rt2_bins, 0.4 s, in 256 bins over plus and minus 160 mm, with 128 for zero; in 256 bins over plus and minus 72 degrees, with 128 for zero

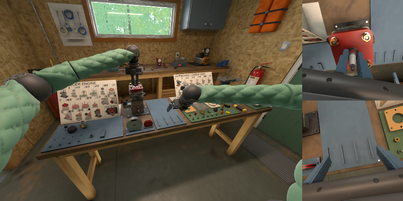R 647 -337 126, 57 -1 -82, -1 -100 0, 106. L 860 -99 252, 0 0 -100, -37 -93 0, 20. Base. Camera 149 -28 519, 83 -22 -50, -26 -97 0

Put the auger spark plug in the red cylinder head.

0 128 128 128 128 128 128 10 128 129 128 128 128 125 232 128 128 128
